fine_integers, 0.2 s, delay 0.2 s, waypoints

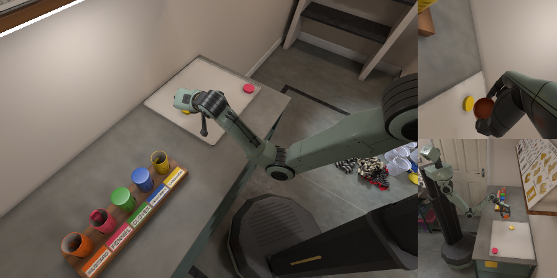R 533 374 137, 52 -38 -76, 60 80 0, 36, tips 20 18 148, 19 92 150, 8 54 76, -14 51 68. Base. Camera -76 526 822, 52 -20 -83, -31 -95 4
53252,37395,13675,7739,23367,-2776,3597,1982,1776,14838,1928,9173,14983,798,5392,7578,-1359,5139,6754,0,0,0

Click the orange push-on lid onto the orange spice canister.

58591,27606,9340,6805,20642,-3710,2086,1882,3176,14638,2082,7878,14795,800,5312,7644,-1356,5099,6778,-1,-8,-2
